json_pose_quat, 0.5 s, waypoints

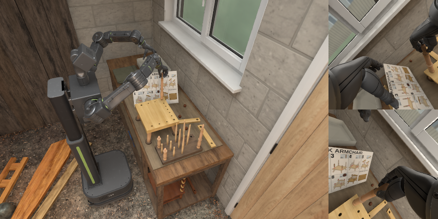R 605 82 413, 0 0 -100, 94 34 0, 7, tips 12 28 105, 18 50 106, 3 47 105, -10 42 103, -24 44 92. L 562 237 495, 0 0 -100, -100 0 0, 81, tips 13 10 103, 18 -89 104, 3 -90 105, -11 -90 102, -24 -88 86. Base. Camera 113 -1102 1243, 29 67 -68, 92 -38 2
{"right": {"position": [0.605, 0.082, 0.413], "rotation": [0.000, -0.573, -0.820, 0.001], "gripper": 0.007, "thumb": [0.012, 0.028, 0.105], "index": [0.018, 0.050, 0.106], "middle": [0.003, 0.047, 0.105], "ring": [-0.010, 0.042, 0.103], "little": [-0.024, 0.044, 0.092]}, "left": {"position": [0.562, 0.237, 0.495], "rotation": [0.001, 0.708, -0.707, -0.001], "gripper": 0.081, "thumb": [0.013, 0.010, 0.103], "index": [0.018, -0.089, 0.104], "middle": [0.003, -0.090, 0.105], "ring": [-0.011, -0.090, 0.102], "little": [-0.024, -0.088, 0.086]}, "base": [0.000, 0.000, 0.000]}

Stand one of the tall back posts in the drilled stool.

{"right": {"position": [0.602, 0.076, 0.396], "rotation": [0.001, -0.573, -0.820, 0.001], "gripper": 0.000, "thumb": [0.012, 0.031, 0.104], "index": [0.018, 0.047, 0.105], "middle": [0.003, 0.046, 0.105], "ring": [-0.010, 0.043, 0.102], "little": [-0.023, 0.045, 0.092]}}
